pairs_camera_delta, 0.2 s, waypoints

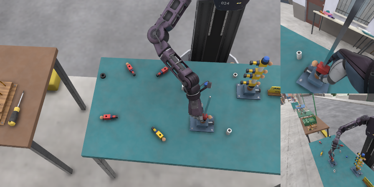R 298 105 1368, 41 44 80, -10 89 -44, 23, tips 13 15 104, 13 64 106, 6 37 62, -8 34 55, -18 33 50. Base. Camera 1394, -8 -45 -89

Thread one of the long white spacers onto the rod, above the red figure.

position x=-30 y=-7 z=-30 rotation rx=-0.1 ry=+0.0 rz=+0.0 grip=+13 thumb thumb_x=+0 thumb_y=-9 thumb_z=+0 index index_x=+0 index_y=+8 index_z=+0 middle middle_x=+0 middle_y=-1 middle_z=+0 ring ring_x=+0 ring_y=+0 ring_z=+0 little little_x=+0 little_y=+0 little_z=+0 | base forward=+0 left=+0 turn_left=+0.0
